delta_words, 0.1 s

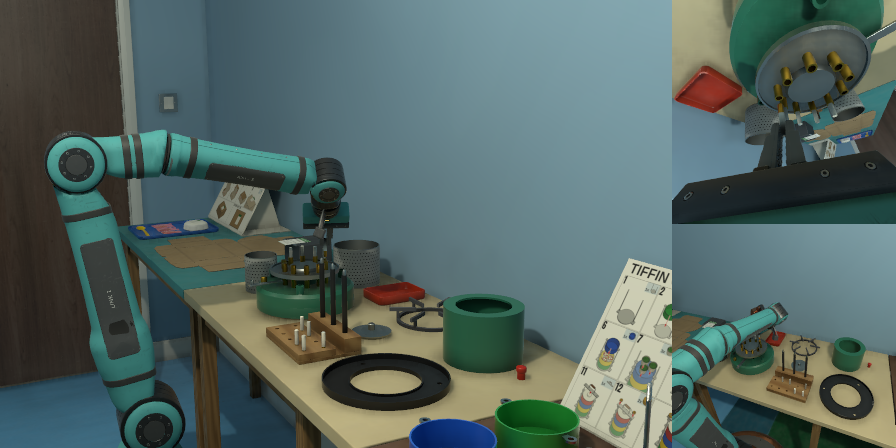R -34 436 1966, -4 77 64, -100 0 -6, 7. Camera 614, 0 20 98, 100 2 0

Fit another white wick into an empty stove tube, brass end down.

R down 4 close 7
